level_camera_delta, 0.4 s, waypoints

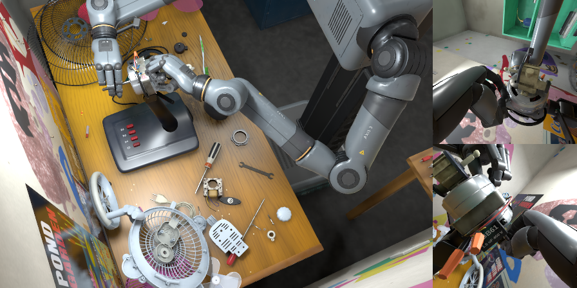R -227 1006 558, 3 77 -64, 18 -63 -76, 0, tips 16 48 121, 24 53 126, 6 48 123, -14 43 56. L -135 942 562, -84 54 -2, 42 63 -66, 0, tips 14 -40 105, 24 -52 107, 6 -44 68, -13 -41 61. Base. Camera 1384, 3 93 38, 100 -4 0

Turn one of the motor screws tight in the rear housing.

R500500500500500500500t504526485i499484494m500490494r500500500 L500502500518499502509t502510502i501487502m500500506r500501506 B500500500
